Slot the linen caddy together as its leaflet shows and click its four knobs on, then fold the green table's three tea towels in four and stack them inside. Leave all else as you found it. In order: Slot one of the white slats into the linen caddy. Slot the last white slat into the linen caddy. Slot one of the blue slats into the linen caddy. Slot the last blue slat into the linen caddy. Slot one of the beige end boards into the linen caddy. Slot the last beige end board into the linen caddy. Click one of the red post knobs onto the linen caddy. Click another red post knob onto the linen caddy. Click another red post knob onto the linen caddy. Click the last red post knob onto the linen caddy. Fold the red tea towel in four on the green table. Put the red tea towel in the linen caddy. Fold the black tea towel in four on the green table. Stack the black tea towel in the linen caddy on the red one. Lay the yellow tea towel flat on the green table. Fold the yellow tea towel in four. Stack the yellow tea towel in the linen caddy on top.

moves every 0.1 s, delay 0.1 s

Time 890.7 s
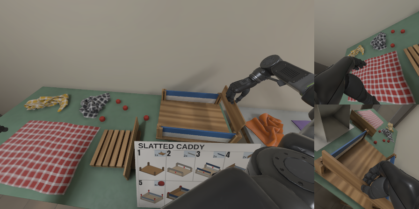C546 R605612363507600495400507502003t515538624i520557625m505556624r488554621l472555609e617556294 L377580285500600500525500403096t515512623i521394624m504394625r487393622l472396602e364556188 E475545

R499500500
R499501500
hold
R499500500
hold
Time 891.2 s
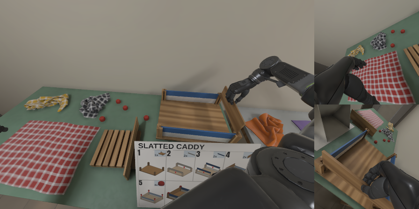C546 R605614363507600495400507502003t515538624i520557625m505556624r488554621l472555609e617556294 L377580285500600500525500403096t515512623i521394624m504394625r487393622l472396602e364556188 E475545

hold
R499499499
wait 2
R499498500t501515495i500488495m499496499
hold
R499499500
R499501500
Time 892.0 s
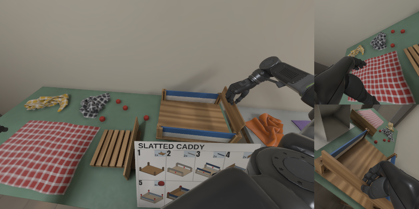C546 R605614363507600495400507502003t515538624i521557625m504556624r488554621l472555609e617556294 L377580285500600500525500403096t515512623i521394624m504394625r487393622l472396602e364556189 E475545

R499503500
R499503500
R499503499
R499504499
R499505499
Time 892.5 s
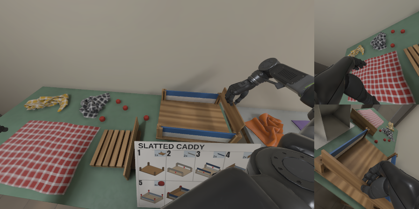C546 R605616363507600495400507502003t516538625i521556625m503556624r488554621l472555609e616556294 L377580285500600500525500403096t515512623i521394624m504394625r487393622l472396602e364556188 E475545

R499505500
R499504500
R499504500
R499504500
R499504500
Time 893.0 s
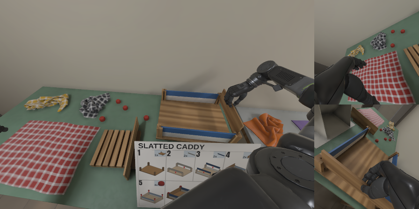C546 R605619363507600495400507502003t515538625i521556625m503556624r488554621l472555609e616557295 L377580285500600500525500403096t515512623i521394624m504394625r487393622l472396602e364556188 E475545

R499504499
R499504499
R499504499
R499504500
R499504500
